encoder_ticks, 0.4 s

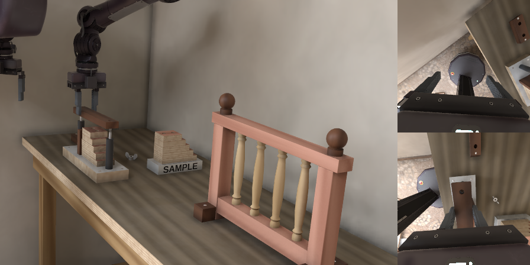R joints 90 40 -121 126 -65 -17 -60, 307 -147 164, -1 -1 -100, 80 -60 0, 39. L joints -32 2 -12 136 -18 -105 42, 272 144 179, 0 -1 -100, 24 -97 1, 110. Torso joints 859. Base. Camera -1164 -1055 540, 91 33 -24, 35 -93 7
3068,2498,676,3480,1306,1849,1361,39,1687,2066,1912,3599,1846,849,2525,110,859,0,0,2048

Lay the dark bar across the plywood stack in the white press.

3069,2505,674,3480,1314,1848,1337,0,1687,2066,1912,3599,1846,849,2525,110,859,0,0,2048
